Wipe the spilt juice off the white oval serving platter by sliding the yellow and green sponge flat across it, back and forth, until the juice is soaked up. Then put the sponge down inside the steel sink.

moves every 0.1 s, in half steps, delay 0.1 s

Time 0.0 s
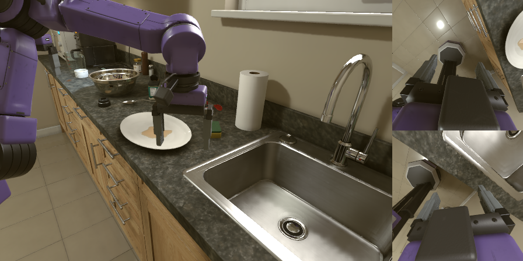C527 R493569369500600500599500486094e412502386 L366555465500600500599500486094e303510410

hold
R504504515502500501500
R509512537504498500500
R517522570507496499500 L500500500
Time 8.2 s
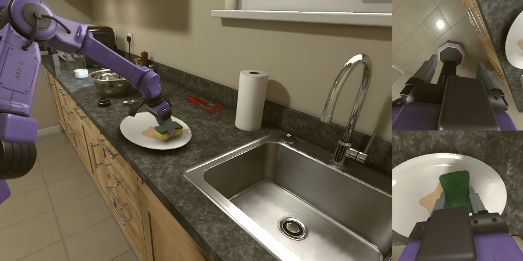C527 R475606458528593521560500420051e408509397 L366555465500600500599500486094e303510410

R484534519
R474522536
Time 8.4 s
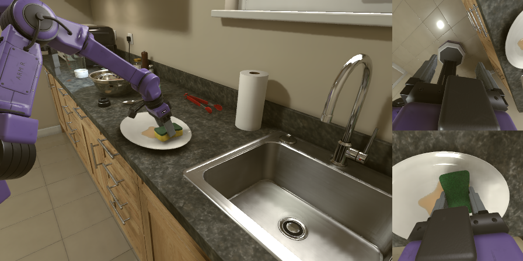C527 R474609458528594521560500420051e408510399 L366555465500600500599500486094e303510410

R455510561
R435504584
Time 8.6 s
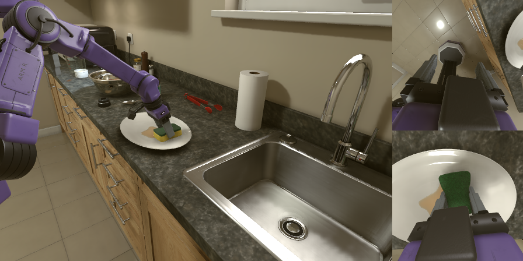C527 R472609462529593521560500420051e406512401 L366555465500600500599500486094e303510410

R422504602
R417504609e449550546
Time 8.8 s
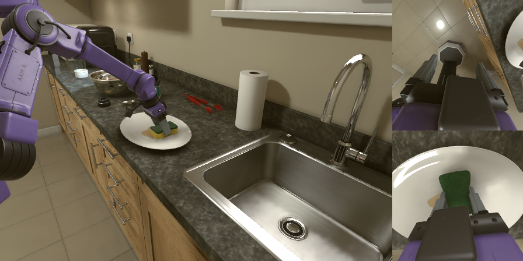C527 R467609469529593521560500420051e403515404 L366555465500600500599500486094e303510410

R427504596
R441504572
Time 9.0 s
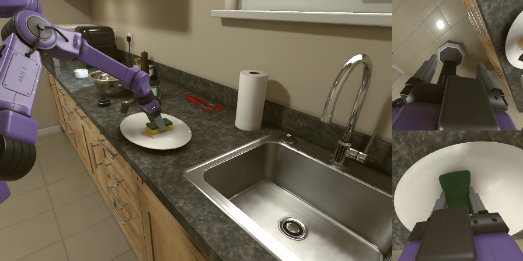C527 R461609477529593521560499420051e399518407 L366555465500600500599500486094e303510410

R469504532
R497502492
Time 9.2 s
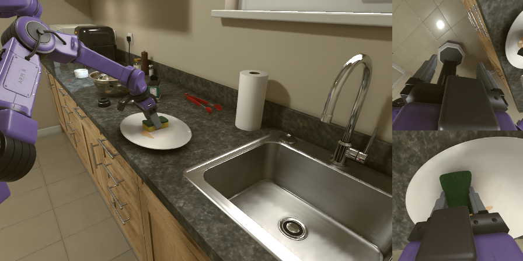C527 R458610481529593521560499420051e397520409 L365555465500600500599500486094e303510410

R525504448
R544502413
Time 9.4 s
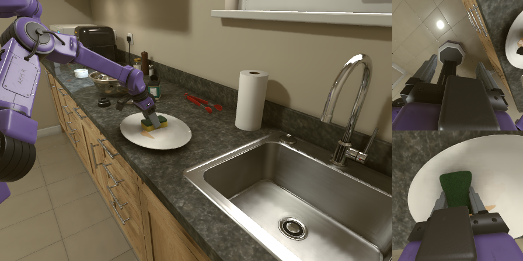C527 R459610477529593521560500420051e398519408 L365555465500600500599500486094e303510410

R559502386
R563502377
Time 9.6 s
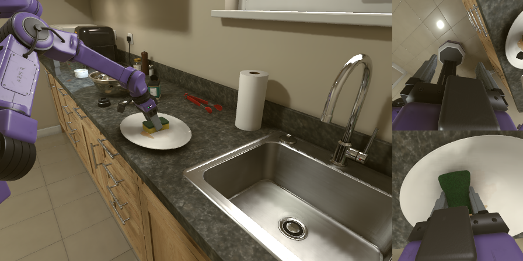C527 R462610471529593522560500420051e400515405 L365555465500600500599500486094e303510410

R555504391
R540504417
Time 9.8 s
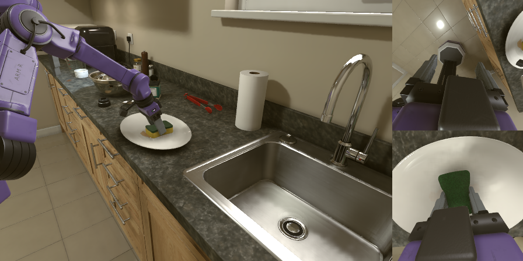C527 R468610461528593522560501420051e403511400 L366555465500600500599500486094e303510410

R514504458
R486502498
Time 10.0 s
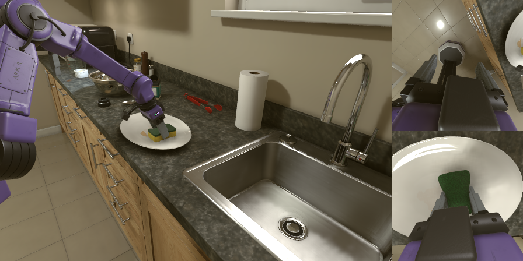C527 R469610457528593522560501420051e404509398 L366555465500600500599500486094e303510410

R453502537
R425502568
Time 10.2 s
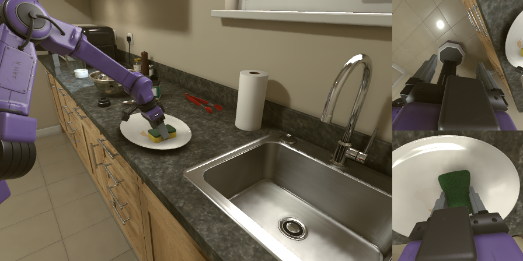C527 R467610458528593522560500420051e403510398 L366555465500600500599500486094e303510410

R406502588
R399504595e452532530
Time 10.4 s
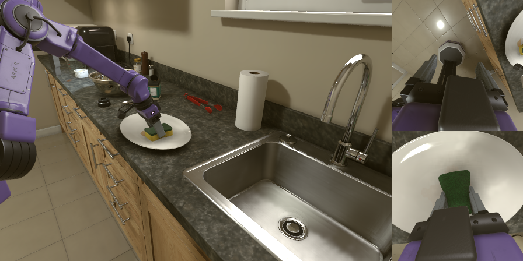C527 R461610464529593521560500420051e398512401 L366555465500600500599500486094e303510410

R410504585e465528523
R429504564
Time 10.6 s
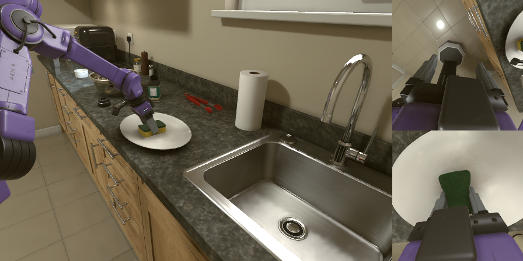C527 R454610471529593521560500420051e395514403 L365555465500600500599500486094e303510410

R465502527
R497502492
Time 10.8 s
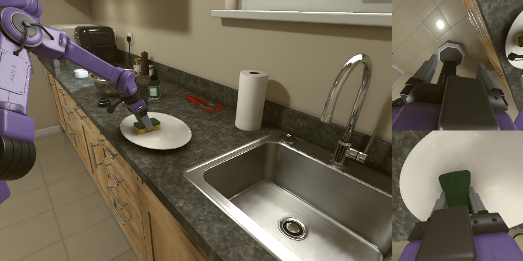C527 R450610475529593521560500420051e393515404 L366555465500600500599500486094e303510410

R532502453
R557502423
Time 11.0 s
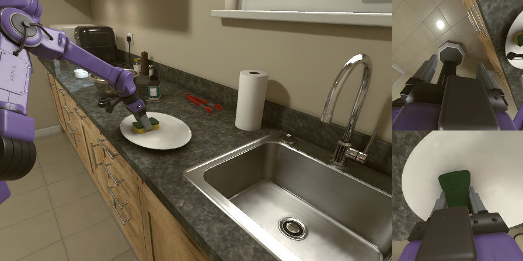C527 R451610473529593521560500420051e394514403 L365555465500600500599500486094e303510410

R575502401
R581504392
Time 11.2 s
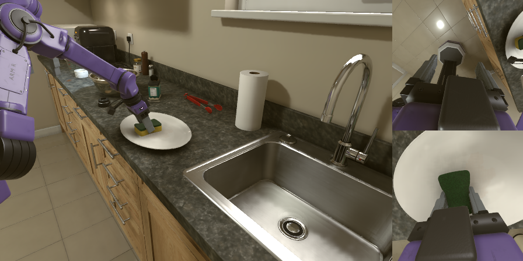C527 R456609466528593522560500420051e397511400 L365555465500600500599500486094e303510410

R570504405
R556500425
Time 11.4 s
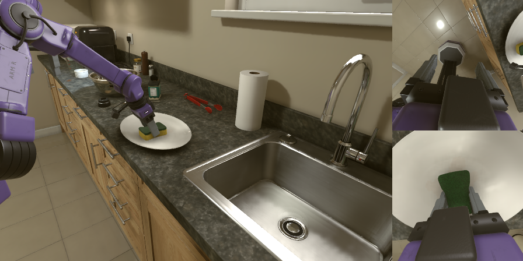C527 R462610458528593522560500420051e401508396 L366555465500600500599500486094e303510410

R543478443
R537456451
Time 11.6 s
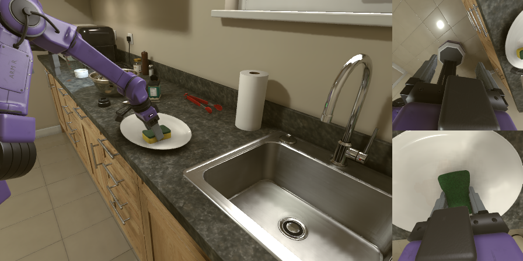C527 R466608453528593522560500420051e404506393 L366555465500600500599500486094e303510410

R540438448
R543434443
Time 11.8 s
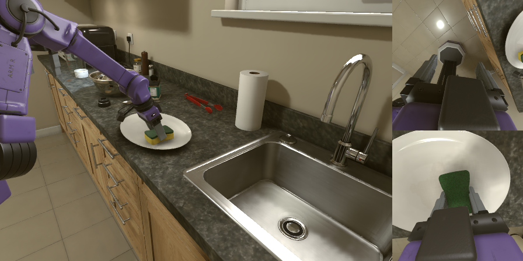C527 R468605450528594521560500420051e405504390 L366555465500600500599500486094e303510410

R533450454500502500500
R521470470
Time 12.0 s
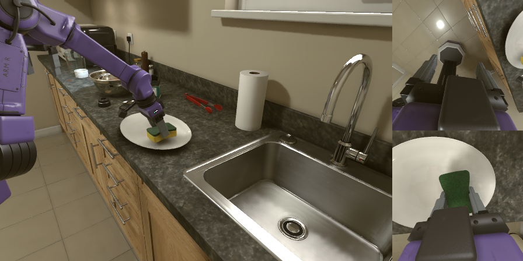C527 R472599445528593522560500420051e405502386 L366555465500600500599500486094e303510410

hold
hold
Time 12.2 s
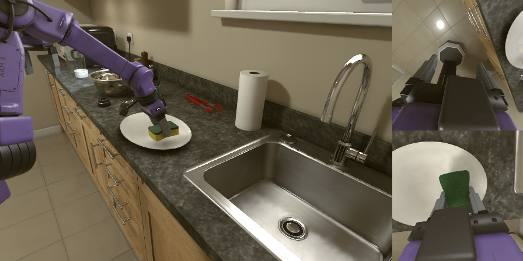C527 R472599444528594521560500420051e405501384 L366555465500600500599500486094e303510410

hold
hold
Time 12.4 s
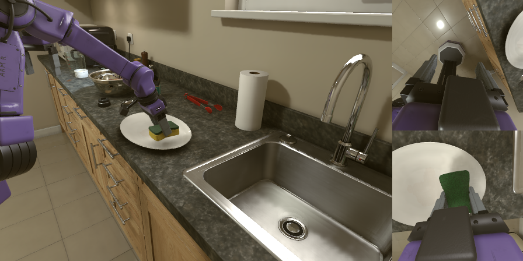C527 R472599444528594521560500420051e405501384 L366555465500600500599500486094e303510410

R522492486500494500500
R546488473500488500500
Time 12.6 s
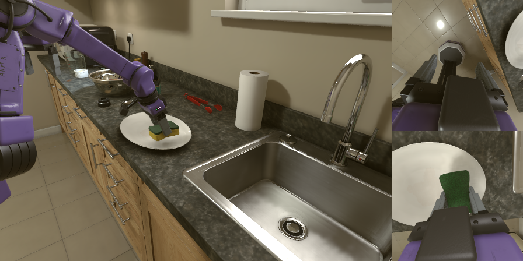C527 R473599444528594521560500420051e406501384 L366555465500600500599500486094e303510410

R570486461500480500500
R583488451500476500500
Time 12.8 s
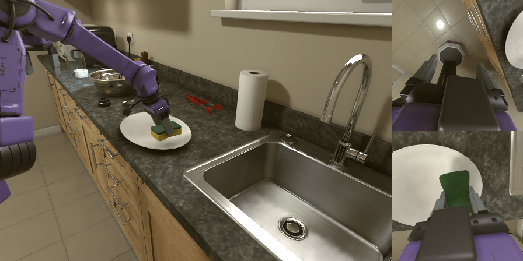C527 R477597441527594522563500423051e410500381 L365555465500600500599500486094e303510410

R587494449500466500500
R590500448500460500500
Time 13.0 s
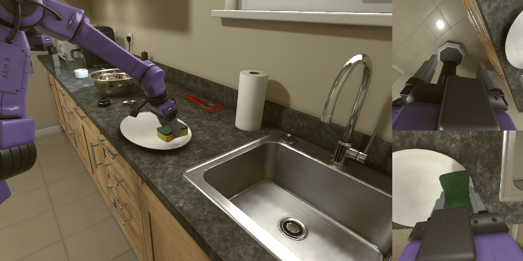C527 R484597437525594525569500428051e417500377 L366555465500600500599500486094e303510410

R598504443500452500500e601512442
R611506436500450500500e598520454
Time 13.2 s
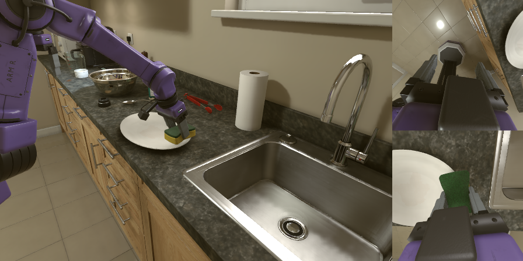C527 R491597433522594527577501436051e425500372 L366555465500600500599500486094e303510410

R621508428500448500500e593530465
R628510424501448498500e591536473
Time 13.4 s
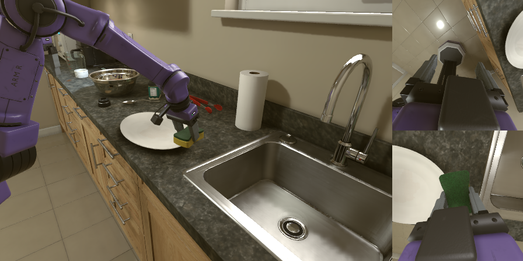C527 R500597428518594530585501447051e432502369 L366555465500600500599500486094e303510410

R629510422499448497500e589546481
R630508423499448497500e588554492
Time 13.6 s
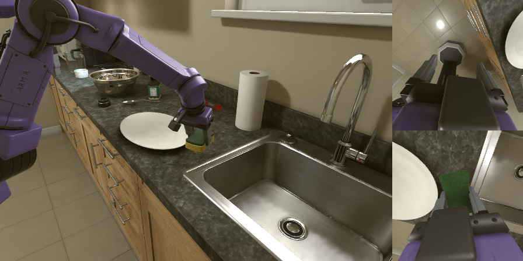C527 R509598422514594532591501459051e439505367 L366555465500600500599500486094e303510410

R629508422499448497500e589564500
R628508424501448498500e589574505
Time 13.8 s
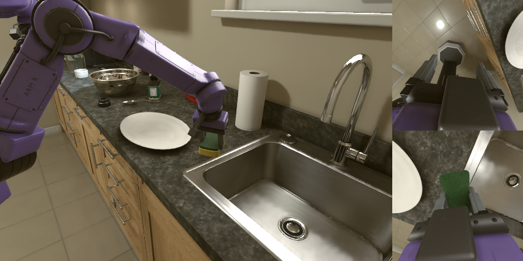C527 R519598417509594534596501472051e446509367 L366555465500600500599500486094e303510410

R617512428501448498500e588582507
R607520434501450498500e585590508
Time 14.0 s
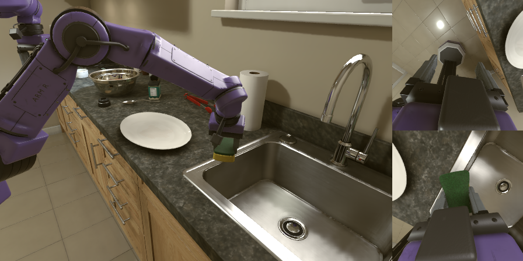C527 R529599411504594535599501486051e453515367 L366555465500600500599500486094e303510410

R592540442501458498500e580596505
R580564450501468498500e574602498
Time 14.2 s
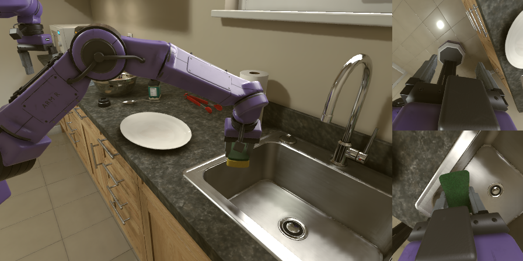C527 R536601406500594535600501498051e459523368 L366555465500600500599500486094e303510410

R560596462501480498500
R542622473
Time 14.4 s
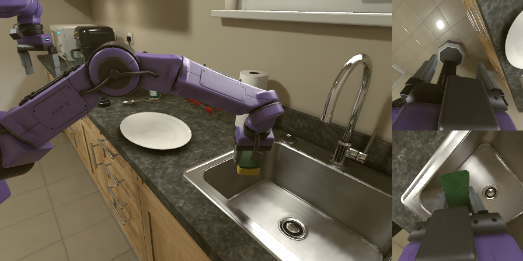C527 R542607403497594535600501505051e465530367 L366555465500600500599500486094e303510410

R522640486
R510650494
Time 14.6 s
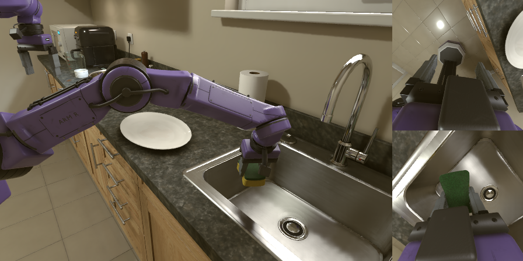C527 R544618401497593535600501507051e468537367 L366555465500600500599500486094e303510410

R503654499
R500652500
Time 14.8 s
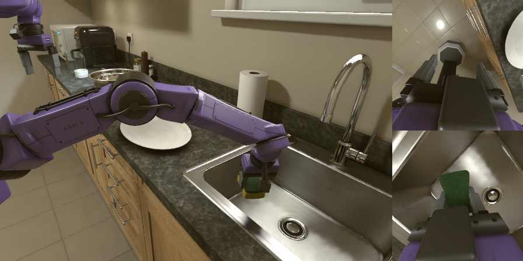C527 R544629401497593535600501508051e471544367 L366555465500600500599500486094e303510410

R500640500
R500622500
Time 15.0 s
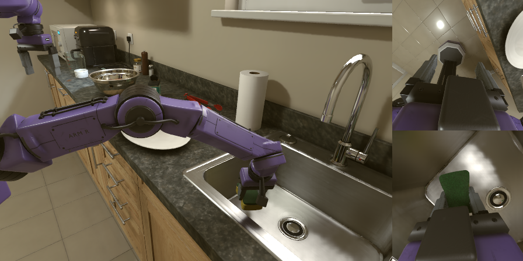C527 R544640401497594535600501508051e473551366 L366555465500600500599500486094e303510410

R500594500
R500566500
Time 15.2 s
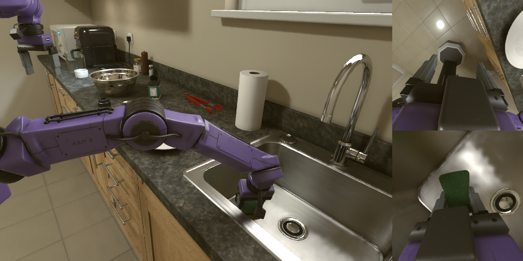C527 R545649401497594535600500508051e474557366 L366555465500600500599500486094e303510410

R500538500
R500518500
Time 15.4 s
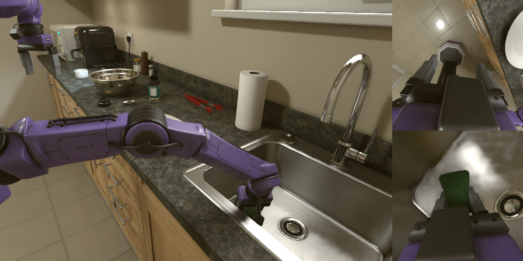C527 R545653401497593535600500507051e474560366 L366555465500600500599500486094e303510410

hold
hold
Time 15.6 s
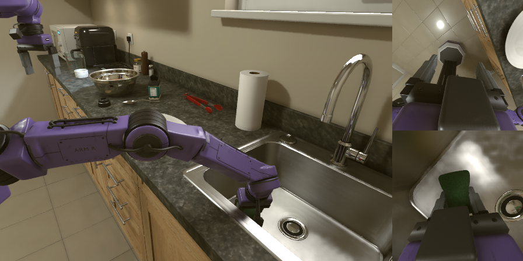C527 R545653401498593536600500507051e474561366 L365555465500600500599500486094e303510410

hold
hold
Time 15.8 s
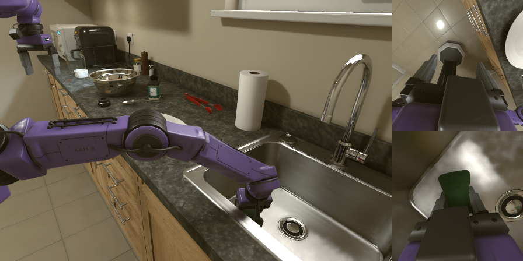C527 R545654401498593536600500507051e474561366 L366555465500600500599500486094e303510410

R498504499498500499540
R498502499498500499540
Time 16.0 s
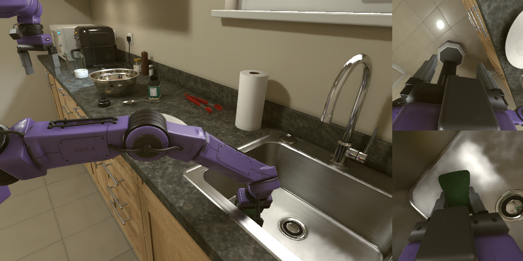C527 R545654401498593536600500507053e474561366 L366555465500600500599500486094e303510410

R500502500499500502540
R500500500499500502510
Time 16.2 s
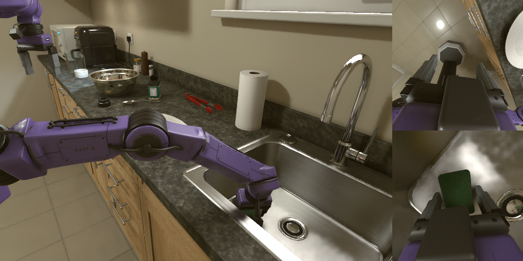C527 R545654401498594535600500507092e474561366 L366555465500600500599500486094e303510410

R500496500
R499474502e495478506
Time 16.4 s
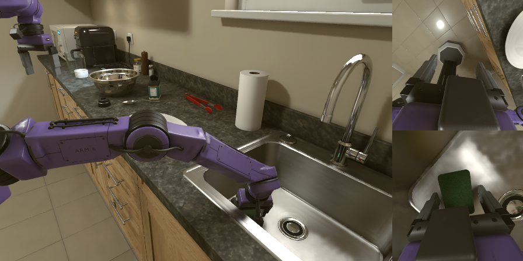C527 R545654401497594535600500507094e474562366 L366555465500600500599500486094e303510410

R499448502e492456507
R498408504e488426507
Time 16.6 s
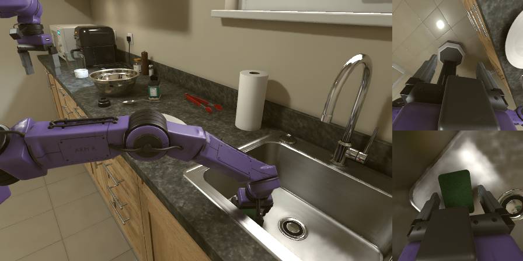C527 R545652401497594535600500507094e474559366 L366555465500600500599500486094e303510410

R497376501e482408505
R498354499
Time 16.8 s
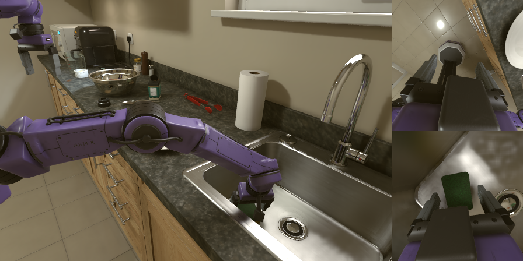C527 R545644401497594535600500507094e473553367 L366555465500600500599500486094e303510410

R500344496
R498340495500500500500
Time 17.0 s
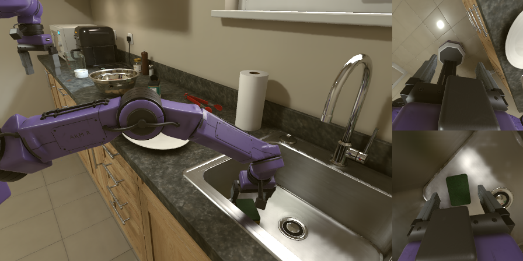C527 R544629401498594535600500507094e471545367 L366555465500600500599500486094e303510410

R494340495
R478342491
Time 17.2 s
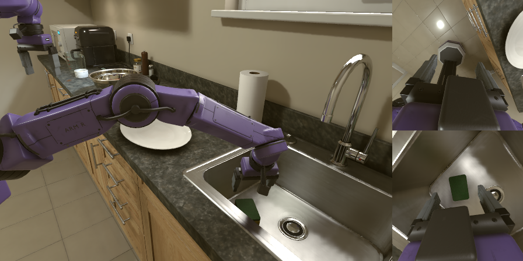C527 R544620401498594535600500507094e469538366 L366555465500600500599500486094e303510410

R462350486e445400500
R452372484e439406515
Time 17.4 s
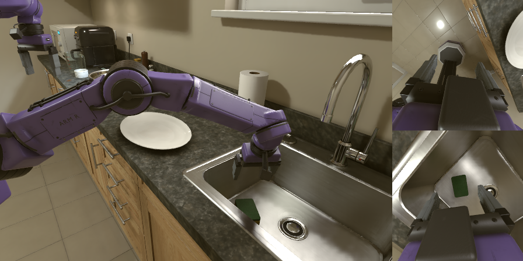C527 R542609400498594535600500507094e465531366 L366555465500600500599500486094e303510410

R452400484e441424525
R466436488e457452524
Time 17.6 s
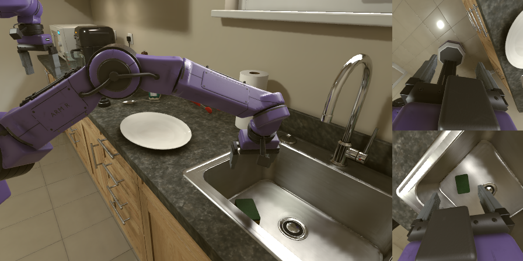C527 R539600399498594535600500507094e460524367 L366555465500600500599500486094e303510410

R480466495
hold
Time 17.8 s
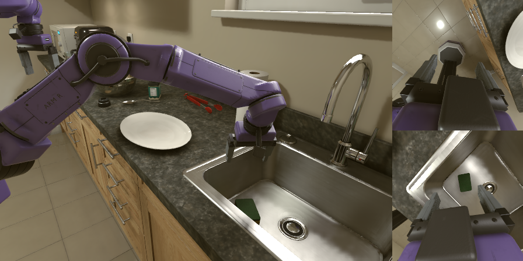C527 R536596398498594535600500507094e458521369 L365555465500600500599500486094e303510410

hold
hold
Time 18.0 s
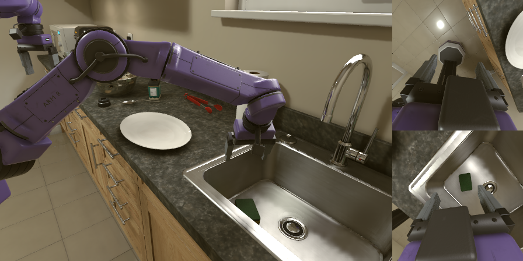C527 R536596398497594535600500507094e457521369 L366555465500600500599500486094e303510410

hold
hold
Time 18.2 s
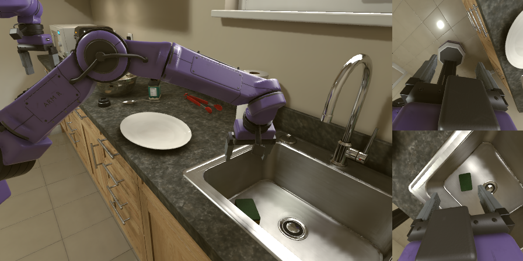C527 R536595398497594535600500507094e457521369 L366555465500600500599500486094e303510410

hold
hold
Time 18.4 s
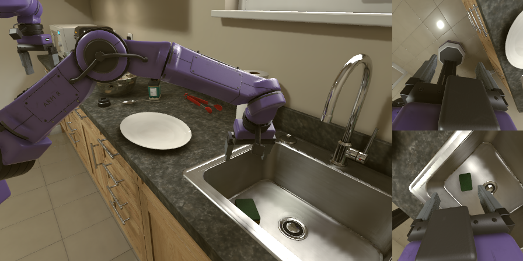C527 R536595398497594535600500507094e457521369 L366555465500600500599500486094e303510410

hold
hold
